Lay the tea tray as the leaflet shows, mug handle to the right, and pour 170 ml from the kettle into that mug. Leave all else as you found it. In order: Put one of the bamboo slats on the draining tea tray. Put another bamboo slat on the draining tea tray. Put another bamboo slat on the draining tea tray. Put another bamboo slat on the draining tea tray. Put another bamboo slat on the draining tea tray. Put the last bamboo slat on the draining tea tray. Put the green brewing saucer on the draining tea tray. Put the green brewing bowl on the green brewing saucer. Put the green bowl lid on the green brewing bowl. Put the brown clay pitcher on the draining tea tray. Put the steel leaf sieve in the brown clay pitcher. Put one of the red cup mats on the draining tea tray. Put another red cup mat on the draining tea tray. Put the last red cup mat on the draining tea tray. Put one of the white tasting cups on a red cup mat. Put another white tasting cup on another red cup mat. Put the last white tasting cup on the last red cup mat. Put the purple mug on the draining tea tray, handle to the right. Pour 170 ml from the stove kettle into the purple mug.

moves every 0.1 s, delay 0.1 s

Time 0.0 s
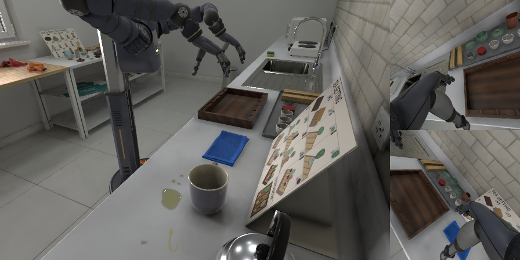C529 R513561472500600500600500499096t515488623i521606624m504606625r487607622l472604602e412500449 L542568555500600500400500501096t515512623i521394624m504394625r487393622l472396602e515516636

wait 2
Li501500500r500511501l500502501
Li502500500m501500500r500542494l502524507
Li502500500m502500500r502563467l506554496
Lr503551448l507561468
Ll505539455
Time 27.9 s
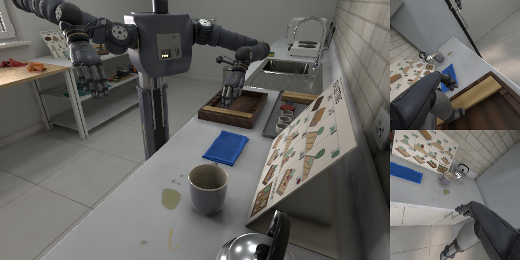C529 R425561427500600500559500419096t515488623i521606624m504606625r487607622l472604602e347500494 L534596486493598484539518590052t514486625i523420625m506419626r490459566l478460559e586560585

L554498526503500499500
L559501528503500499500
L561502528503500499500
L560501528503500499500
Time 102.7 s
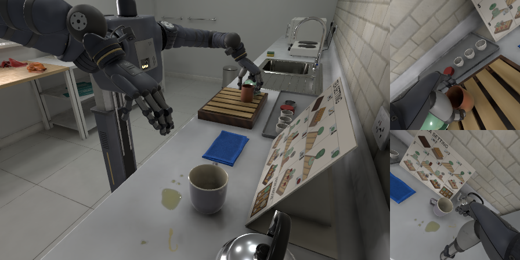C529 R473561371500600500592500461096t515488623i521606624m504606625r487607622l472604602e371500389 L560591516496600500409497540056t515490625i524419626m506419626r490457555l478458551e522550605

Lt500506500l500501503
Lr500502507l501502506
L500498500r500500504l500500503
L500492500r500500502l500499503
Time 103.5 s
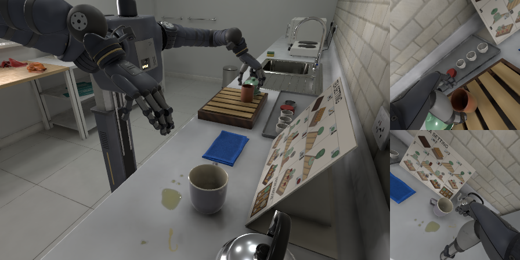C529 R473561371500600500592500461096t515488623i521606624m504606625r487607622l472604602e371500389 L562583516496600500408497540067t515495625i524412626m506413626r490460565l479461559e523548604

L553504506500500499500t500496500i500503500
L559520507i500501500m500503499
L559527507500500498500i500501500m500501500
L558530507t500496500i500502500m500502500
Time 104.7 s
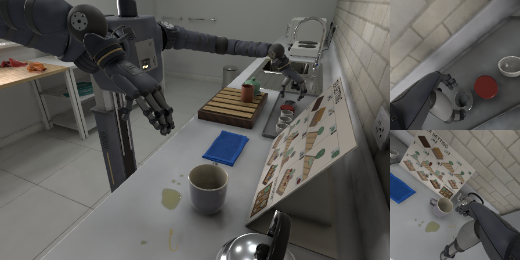C529 R473560371500600500592500461096t515488623i521606624m504606625r487607622l472604602e371500389 L613603523499600500409499541058t515490625i524417626m506417625r490460566l479461560e533556587

hold
L500507499
L500514499t500496500i500504500m500504500
L500515499t500488500i500512500m500512500
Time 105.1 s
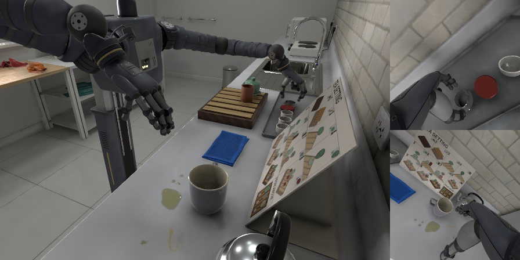C529 R473561371500600500592500461096t515488623i521606624m504606625r487607622l472604602e371500389 L613604522500600500409500540058t515490625i524417626m506417625r490460566l479461560e533556587

L500512500t500499500i500501500m500502500
L500507500t500494499i500502499m500502499r500500499l500500499
Lt501492498i499502499m500502499r500500497l500500497
L500502500t501490499i499505500m500505500l501500497
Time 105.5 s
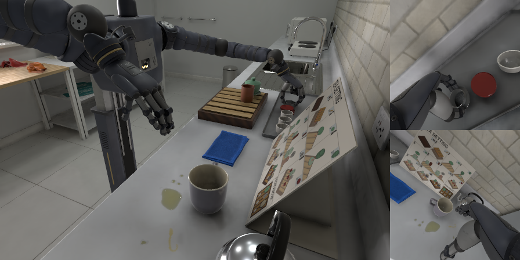C529 R473561371500600500592500461096t515488623i521606624m504606625r487607622l472604602e371500389 L614609522500600500409500540047t515484625i524422625m506422625r490460566l479461559e532558587

Lm500504500r500500497
Lr500500497l501499498
Li500505499l501500498
L500500500r500500497l500500498
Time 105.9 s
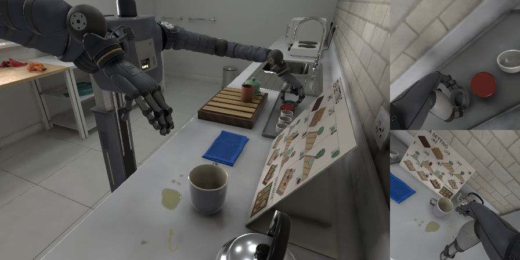C529 R473561371500600500592500461096t515488623i521606624m504606625r487607622l472604602e371500389 L614609522500600500409500540044t515482624i524423626m506425625r490460562l479461556e532558587

L500494500r500499497l500500498
L498484500
L490469499500501500500r500499498l500499498
L479459498500502500500
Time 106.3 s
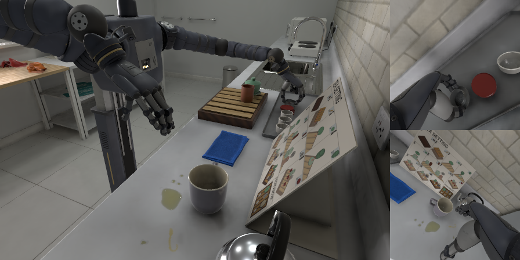C529 R473561371500600500592500461096t515488623i521606624m504606625r487607622l472604602e371500389 L613606522500600500409500540044t515482625i524423625m506425625r490459559l479460554e533557587

L463460496500505500500r500499498l500499498
L449466495500507500500e487483526
L443471495500508500500
L442473494500509501500r500499499l500499499
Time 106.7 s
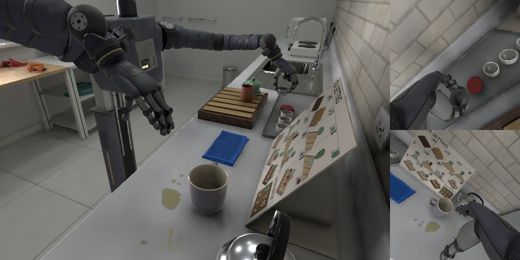C529 R473561371500600500592500461096t515488623i521606624m504606625r487607622l472604602e371500389 L598590520501600500411500546044t515482625i524423625m506425625r490459557l478459551e529551596

L442473494500509501500
L442473494500508501500
L445477494500508501500
L451483495500507501500
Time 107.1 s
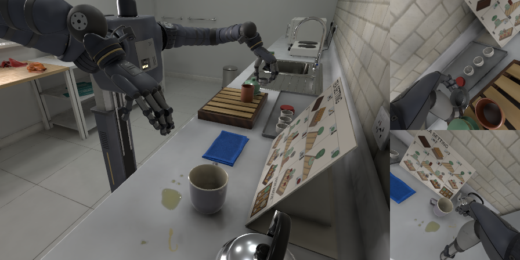C529 R473561371500600500592500461096t515488623i521606624m504606625r487607622l472604602e371500389 L573578517501600500418501557044t515482625i524423625m506425625r490458556l478458551e523546604

L468495496500504501500
L486507498
L496509499
hold
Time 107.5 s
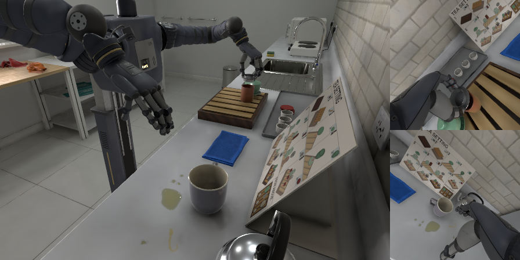C529 R473561371500600500592500461096t515488623i521606624m504606625r487607622l472604602e371500389 L559575516501600500422500562044t515482625i524423625m506425625r490458556l478458551e520545607

L500501500
hold
L500501500
L500506500
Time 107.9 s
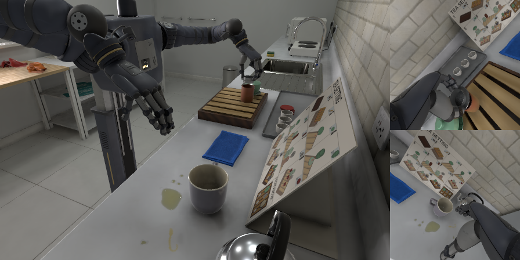C529 R473561371500600500592500461096t515488623i521606624m504606625r487607622l472604602e371500389 L559576516500600500422500562044t515482625i524423625m506425625r490458556l478458551e520545607

L501512500501501500500
L500515500
L500515500501500499500t500492499r499499500
L500512500t500496499i499502500m501500500r500500502l500501501
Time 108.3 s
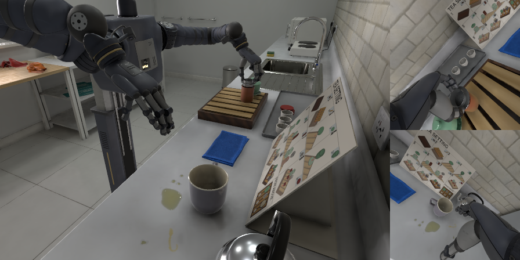C529 R473561371500600500592500461096t515488623i521606624m504606625r487607622l472604602e371500389 L559581516500600501422499563044t515482625i524423625m506425625r490458556l478458551e520546608

L500507500t500502500i500498500m500495501r500502506l501502505
Lt500507500i500495500m500493501r500502508l501502508
Lt500508500i500494500m500493500r500501507
Lm500494500l500501504
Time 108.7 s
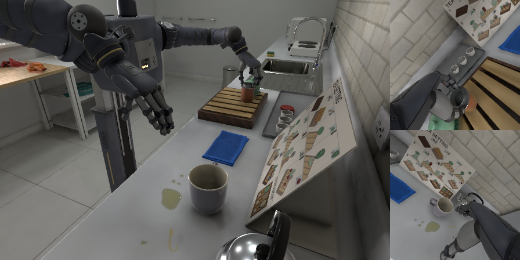C529 R473561371500600500592500461096t515488623i521606624m504606625r487607622l472604602e371500389 L559584516501600501422500563048t515484624i524421626m506421625r490459561l479460555e519547608

Lm500495500r500500502
Lm500498500
L500499500t500504500i500497500m500497500
L500491500t500506500i500494500m500496500
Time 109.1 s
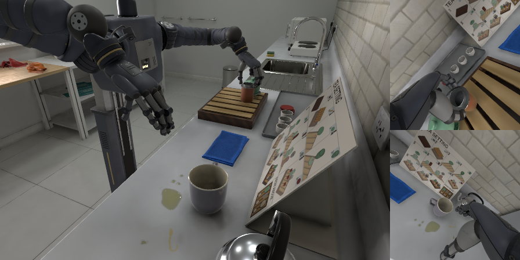C529 R473561371500600500592500461096t515488623i521606624m504606625r487607622l472604602e371500389 L559584516501600502422500563059t515490624i524417626m506415625r490459565l478461559e519547608

L503483499500501500500
L519482495500505500500
L537487491499510500500e514499484
L550504488499515501500e517504479
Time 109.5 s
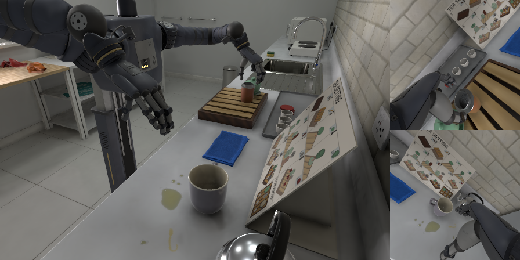C529 R473560371500600500592500461096t515488623i521606624m504606625r487607622l472604602e371500389 L562578515501600502424500565069t515495624i524411626m506411625r490460565l478461559e521546606

L558521487499520501500e519510474
L560530487500522500500
L559531487500521499500
L551535488499518499500
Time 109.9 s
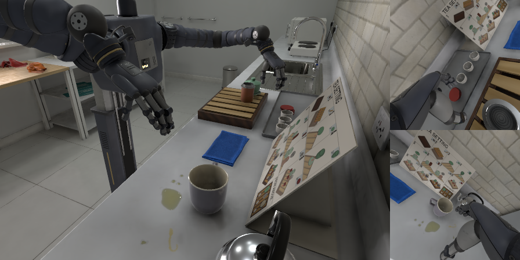C529 R473561371500600500592500461096t515488623i521606624m504606625r487607622l472604602e371500389 L586585510499600501445499583070t515496624i524411626m506411625r490459565l478461559e530550595

L541537490499514499500
L524533494500508499500
L509524498
L502512501
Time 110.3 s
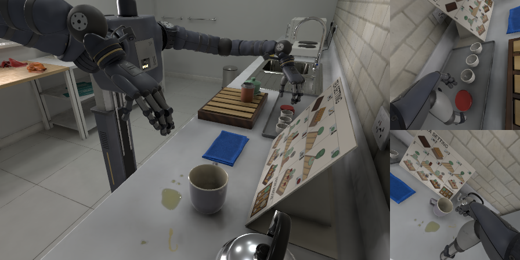C529 R473561371500600500592500461096t515488623i521606624m504606625r487607622l472604602e371500389 L604599506499600500463500593070t515496624i524411626m506411625r490459566l478461559e537557579

L500504501
L499501500500500500500
hold
L500501500
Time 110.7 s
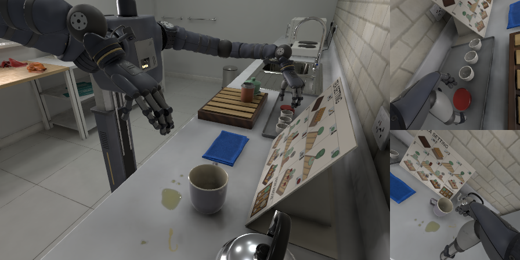C529 R473560371500600500592500461096t515488623i521606624m504606625r487607622l472604602e371500389 L604602506500600500464500593070t515496624i524411626m506411625r490459565l478461559e536558578

L499506500
L499511499t500495500i500503500m500504500
L499513499t500487500i500511500m500512500
L500512499i500511500m500512500
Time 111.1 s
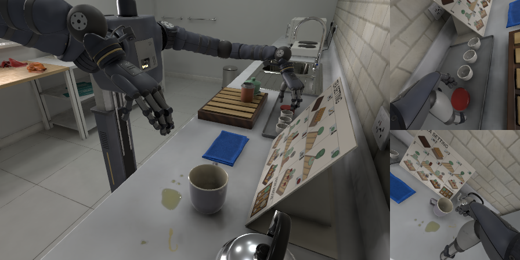C529 R473561371500600500592500461096t515488623i521606624m504606625r487607622l472604602e371500389 L604605506500600500464500593068t515495624i524411626m506412625r490459566l478461559e536559578

L500507500t500498500i500500499m500501500
Lt500495500i500499500m500500499r500500499l501500499
Lt500490499i499501500m500502499r500500497l501499497
Lt501489499i499504500m500505499
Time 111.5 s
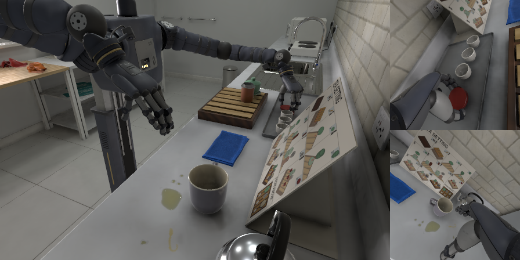C529 R473561371500600500592500461096t515488623i521606624m504606625r487607622l472604602e371500389 L604608505500600500464500593055t515488624i524417625m506418625r490460565l479461559e536560578

Lt500489499i500506500m500507500r500500497l501500497
Lt500489499m500508500r500500497l500500498
L500500500l500500498
L500494500r500500497l500500498
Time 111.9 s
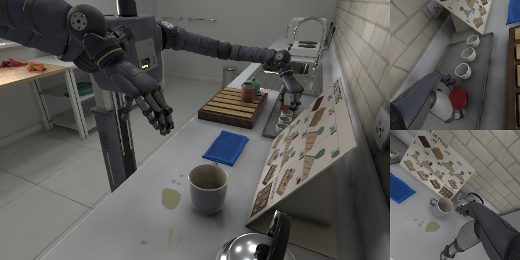C529 R473561371500600500592500461096t515488623i521606624m504606625r487607622l472604602e371500389 L604608505500600500464500593052t515486624i524419626m506419625r490460561l479461555e536561578

L499484501
L496467503r500499497l500499498e501483509
L491454507500501500500
L481451515500507500500
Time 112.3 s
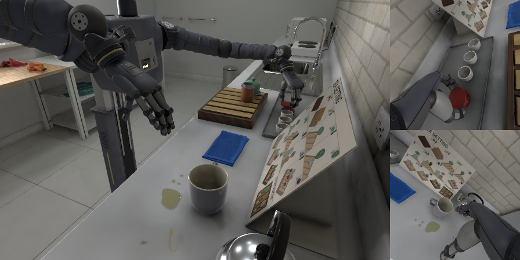C529 R473561371500600500592500461096t515488623i521606624m504606625r487607622l472604602e371500389 L603601506500600500464500593052t515486624i524420626m506419626r490459558l479460553e536557579

L471456522500513500500r499499499l500499499
L463468529500519501500
L458480533500524501500
L456488534500527501500r500499499l500499499
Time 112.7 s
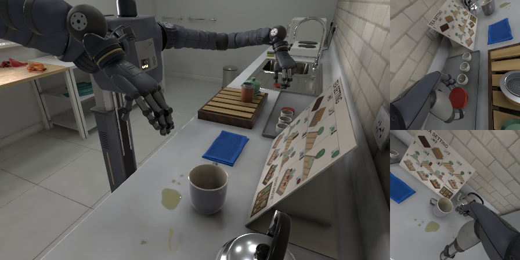C529 R473561371500600500592500461096t515488623i521606624m504606625r487607622l472604602e371500389 L592582514500600500480500598052t515486624i524420626m506419626r490458557l478459552e532551590

L454491534500527501500
L454492534500526501500e479491529
L454493535500526501500
L454495535500527501500
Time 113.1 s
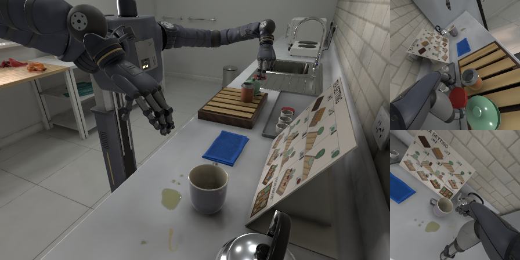C529 R473561371500600500592500461096t515488623i521606624m504606625r487607622l472604602e371500389 L572578529501600500519500598052t515486624i524420626m506419626r490457556l478458551e524548603

L455500535500527501500
L457513533500524501500
L461526529500519501500
L471539521500511501500
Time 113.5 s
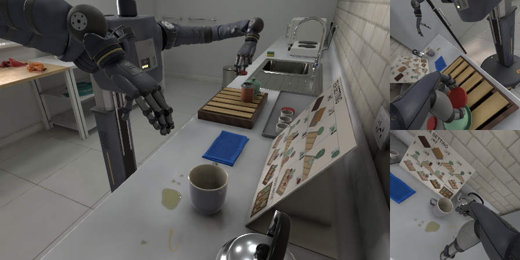C529 R473561371500600500592500461096t515488623i521606624m504606625r487607622l472604602e371500389 L552578543501600500554499584052t515486624i524420626m506419626r490457556l478458551e512545614

L482545513500504501500
L492537507
L498524502
L500512500
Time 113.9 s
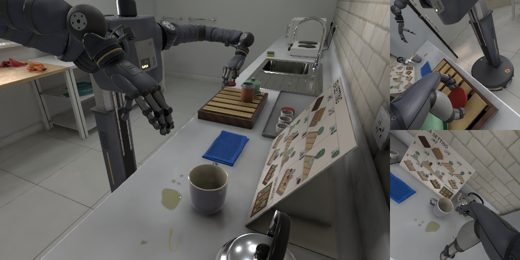C529 R473560371500600500592500461096t515488623i521606624m504606625r487607622l472604602e371500389 L543595550500600500563500578052t515486624i524420626m506419626r490457556l478458551e505543620

L500503500
hold
hold
L500503501498500499500
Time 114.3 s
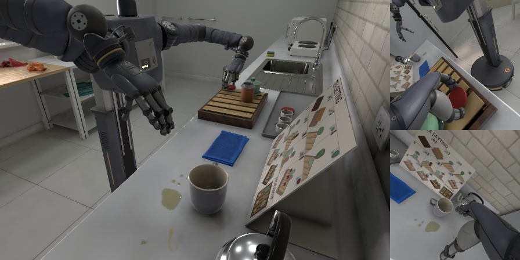C529 R473561371500600500592500461096t515488623i521606624m504606625r487607622l472604602e371500389 L543598550500600500563500578052t515486624i524420626m506419626r490457556l478458551e505543619

L501506501497500499500
L500508501
L500509500499500500500t501491499i499503499m500505499
L500507500t500497500i500501500m500502500
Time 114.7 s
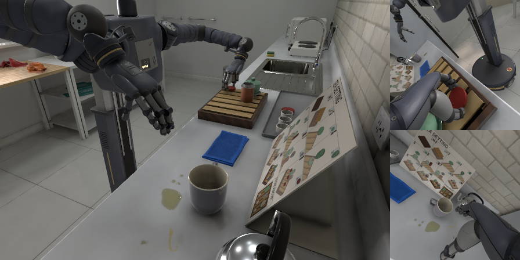C529 R473561371500600500592500461096t515488623i521606624m504606625r487607622l472604602e371500389 L543600550501600497562501578052t515486624i524420626m506419626r490457556l478458551e504543620

L500504500t500501500i500499500m500499500
Lt500502500i500498500m500498500
Lt500503500i500497500m500497500
Lt500504500i500496500m500496500
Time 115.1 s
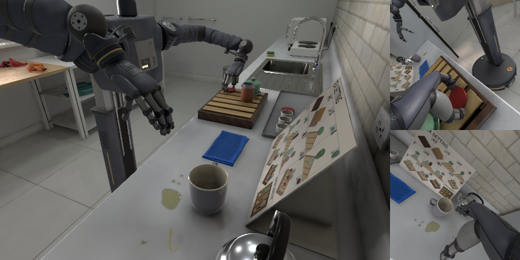C529 R473561371500600500592500461096t515488623i521606624m504606625r487607622l472604602e371500389 L543602550501600497562502578055t515488624i524418626m506417626r490457556l478458551e504543620

Lt500509500i500493500m500493500r500500503l501502502
Lt500510500i500495500m500495500r500501504l501503504
Lt500509500r500502507l500501504
L500499500r500501504l500501503
